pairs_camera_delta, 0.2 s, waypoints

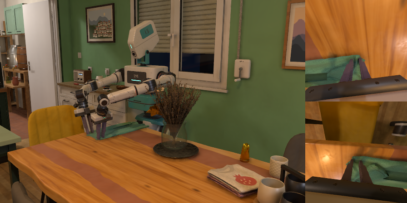R -418 202 1838, 24 97 2, 73 -20 65, 22. L -330 221 1745, -15 88 45, -74 20 -65, 22. Base. Camera 1342, 0 -98 -20

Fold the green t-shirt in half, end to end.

R: position x=+3 y=+4 z=+4 rotation rx=-0.1 ry=+0.1 rz=-0.4 grip=-8 | L: position x=+3 y=+2 z=+3 rotation rx=+0.2 ry=+0.2 rz=-0.3 grip=-8 | base forward=+0 left=+0 turn_left=+0.0
